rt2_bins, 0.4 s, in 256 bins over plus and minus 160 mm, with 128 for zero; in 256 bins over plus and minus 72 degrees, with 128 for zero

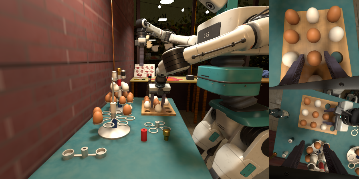R 441 -280 308, 0 0 -100, 0 100 0, 56. L 335 -221 33, 1 -42 -91, -100 -4 0, 59. Base. Camera 483 698 339, 1 -98 -21, -100 0 -1

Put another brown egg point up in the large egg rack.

0 128 128 128 128 128 128 143 128 128 128 128 128 128 175 128 128 128
